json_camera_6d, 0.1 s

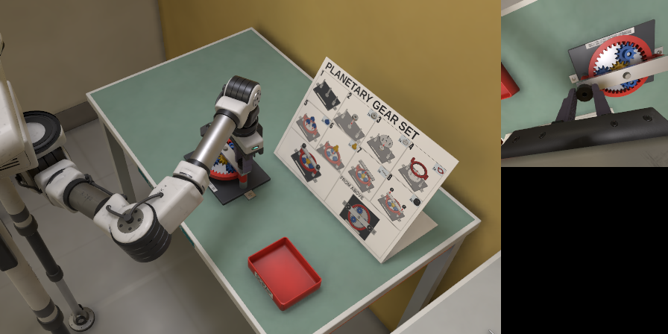R -18 -11 1291, 0 65 76, -50 -66 56, 29. Base. Camera 1932, 0 -65 -76
{"arm": {"position": [-0.018, -0.011, 1.291], "rotation": [-0.867, 0.376, -0.327, -0.498, -0.661, 0.561], "gripper": 0.029}, "base": [0.000, 0.000, 0.000]}

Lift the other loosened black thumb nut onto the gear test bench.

{"arm": {"position": [-0.012, -0.019, 1.278], "rotation": [-0.923, 0.291, -0.253, -0.385, -0.703, 0.598], "gripper": 0.000}, "base": [0.000, 0.000, 0.000]}
